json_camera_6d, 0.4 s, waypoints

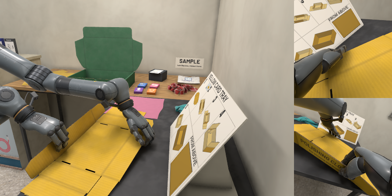R -296 155 694, 24 83 51, 92 -2 -39, 0, tips 16 39 124, 24 53 124, 6 53 124, -13 52 121. L -49 173 762, -14 96 25, -93 -21 30, 0, tips 67 -95 79, 27 -81 105, 6 -85 111, -16 -79 106. Base. Camera 444, 1 -93 -35
{"right": {"position": [-0.296, 0.155, 0.694], "rotation": [0.312, -0.564, 0.765, 0.921, -0.020, -0.390], "gripper": 0.000, "thumb": [0.016, 0.039, 0.124], "index": [0.024, 0.053, 0.124], "middle": [0.006, 0.053, 0.124], "ring": [-0.013, 0.052, 0.121]}, "left": {"position": [-0.049, 0.173, 0.762], "rotation": [-0.335, 0.188, -0.923, -0.932, -0.210, 0.296], "gripper": 0.000, "thumb": [0.067, -0.095, 0.079], "index": [0.027, -0.081, 0.105], "middle": [0.006, -0.085, 0.111], "ring": [-0.016, -0.079, 0.106]}, "base": [0.000, 0.000, 0.000]}

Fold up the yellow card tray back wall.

{"right": {"position": [-0.292, 0.161, 0.702], "rotation": [0.319, -0.442, 0.838, 0.929, -0.031, -0.370], "gripper": 0.000, "thumb": [0.021, 0.066, 0.112], "index": [0.023, 0.039, 0.117], "middle": [0.006, 0.046, 0.121], "ring": [-0.013, 0.049, 0.119]}, "left": {"position": [-0.049, 0.173, 0.762], "rotation": [-0.336, 0.188, -0.923, -0.932, -0.210, 0.296], "gripper": 0.000, "thumb": [0.066, -0.095, 0.079], "index": [0.027, -0.082, 0.105], "middle": [0.006, -0.085, 0.111], "ring": [-0.016, -0.079, 0.105]}, "base": [0.000, 0.000, 0.000]}
